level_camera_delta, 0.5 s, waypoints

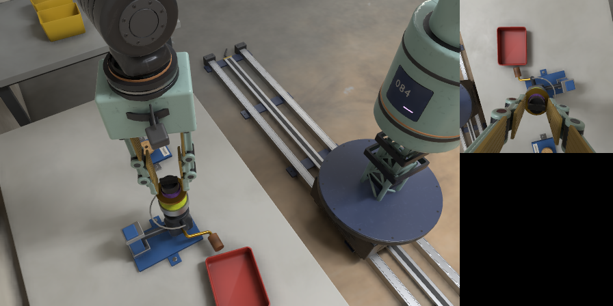R -110 562 366, 0 100 0, -99 0 -14, 43. Camera 1582, 0 80 60, 100 0 0

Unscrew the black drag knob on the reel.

R500501500500505500460
